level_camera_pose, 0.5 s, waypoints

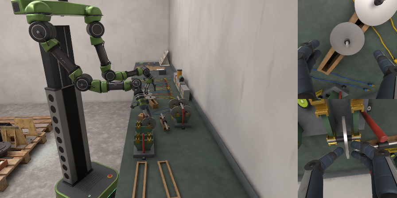R -16 597 1250, 34 94 6, -2 -5 100, 15, tips 0 -17 145, 12 16 147, -12 15 146. L 2 624 1901, 0 100 -1, 70 0 71, 112, tips 0 65 145, 12 -64 147, -12 -64 147. Base. Camera 1600, -1 35 94, 100 2 0
R496649563534594506498495600015t500500500i500500500m500500500 L501656725500600499570500571112t500500500i500500500m500500500 B500500500

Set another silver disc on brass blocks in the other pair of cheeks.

R496641562534594506498495600015i500499500m500501500 L501671725501600500570500571112
